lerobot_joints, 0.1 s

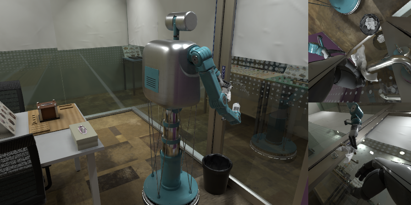R joints 19 13 -27 42 -10 49 26, 526 -144 861, 72 48 -50, 42 27 87, 30, tips 15 24 124, 24 69 126, 7 70 125. L joints 91 16 -121 84 42 -27 -64, 602 18 1024, 95 -18 -27, 32 48 81, 0, tips 13 -41 125, 21 -49 125, 4 -50 126. Torso joints 433. Base. Camera -865 -1213 1517, 48 81 -34, 86 -52 -2
{"right_j1.pos": 18.7, "right_j2.pos": 13.4, "right_j3.pos": -26.7, "right_j4.pos": 42.2, "right_j5.pos": -9.5, "right_j6.pos": 49.3, "right_j7.pos": 26.5, "right_grip.pos": 31, "right_thumb_x.pos": 15.0, "right_thumb_y.pos": 24.5, "right_thumb_z.pos": 124.5, "right_index_x.pos": 24.1, "right_index_y.pos": 69.4, "right_index_z.pos": 125.7, "right_middle_x.pos": 6.8, "right_middle_y.pos": 69.7, "right_middle_z.pos": 125.1, "left_j1.pos": 91.4, "left_j2.pos": 16.2, "left_j3.pos": -120.5, "left_j4.pos": 83.9, "left_j5.pos": 41.6, "left_j6.pos": -27.1, "left_j7.pos": -64.1, "left_grip.pos": 0, "left_thumb_x.pos": 13.0, "left_thumb_y.pos": -41.4, "left_thumb_z.pos": 125.1, "left_index_x.pos": 21.1, "left_index_y.pos": -49.4, "left_index_z.pos": 125.4, "left_middle_x.pos": 3.6, "left_middle_y.pos": -50.1, "left_middle_z.pos": 126.3, "t1.pos": 433.2, "forward.pos": 0.0, "left.pos": 0.0, "turn_left.pos": 0.0}

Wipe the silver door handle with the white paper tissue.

{"right_j1.pos": 18.8, "right_j2.pos": 13.4, "right_j3.pos": -26.7, "right_j4.pos": 42.1, "right_j5.pos": -9.5, "right_j6.pos": 49.3, "right_j7.pos": 26.5, "right_grip.pos": 32, "right_thumb_x.pos": 15.1, "right_thumb_y.pos": 24.3, "right_thumb_z.pos": 124.5, "right_index_x.pos": 24.2, "right_index_y.pos": 69.4, "right_index_z.pos": 125.6, "right_middle_x.pos": 6.8, "right_middle_y.pos": 69.8, "right_middle_z.pos": 125.1, "left_j1.pos": 92.0, "left_j2.pos": 20.6, "left_j3.pos": -121.5, "left_j4.pos": 86.2, "left_j5.pos": 40.8, "left_j6.pos": -25.2, "left_j7.pos": -65.1, "left_grip.pos": 0, "left_thumb_x.pos": 15.9, "left_thumb_y.pos": -50.9, "left_thumb_z.pos": 122.3, "left_index_x.pos": 20.4, "left_index_y.pos": -44.8, "left_index_z.pos": 124.0, "left_middle_x.pos": 4.2, "left_middle_y.pos": -45.7, "left_middle_z.pos": 123.8, "t1.pos": 433.1, "forward.pos": -0.1, "left.pos": 0.1, "turn_left.pos": 0.0}
